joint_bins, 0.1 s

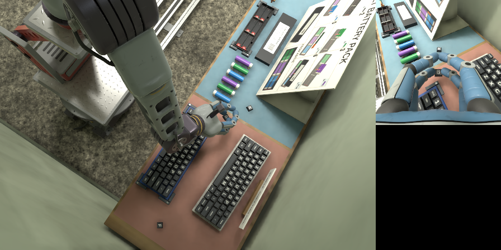R joints 22 56 112 -93 -53 105, 749 -5 74, 38 71 -60, 89 -46 1, 0, tips 18 -6 147, 18 8 147, -18 13 147, -18 -14 147. Torso joints 546. Camera 771 -305 926, -13 23 -97, 84 54 2

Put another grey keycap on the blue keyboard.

132 126 137 143 129 119 0 128 128 128 128 128 128 128 128 128 128 128 128 128
